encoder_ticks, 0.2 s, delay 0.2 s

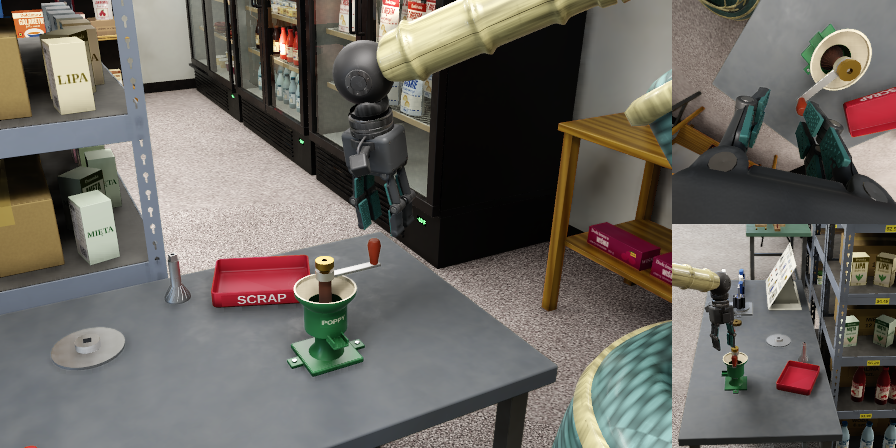R joints 160 15 30 107 -35 -72 113, 643 -131 255, 1 -19 -98, 96 29 -5, 47. Torso joints 441. Camera -78 490 664, 74 -54 -41, -59 -80 -1
3870,2223,2391,3262,1654,1232,3335,47,441

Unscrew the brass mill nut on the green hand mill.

3838,2139,2350,3191,1816,1318,3657,47,441
